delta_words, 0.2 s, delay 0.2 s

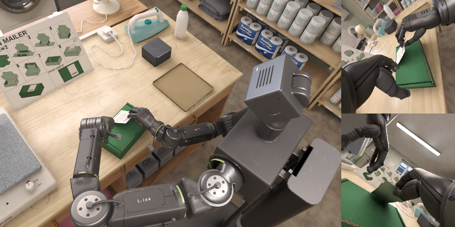R -83 956 616, -66 60 44, -45 -79 41, 0, tips 13 38 103, 17 46 105, 3 47 103, -11 45 102, -23 46 92. L -161 945 528, -3 100 -7, -12 -7 -99, 60, tips 13 -3 104, 17 -76 105, 3 -76 105, -10 -76 102, -23 -78 91. Base. Camera 1945, 7 83 56, 100 -9 0

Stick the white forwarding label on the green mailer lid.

R right 14 down 38 near 9 ccw 2 tipleft 1t500508497i499493497m500497498r500500500l500500500 L right 16 down 1 away 76 tipnear 3 tipleft 2 open 1t500500500i500500500m500500500r500500500l500500500 B500500500
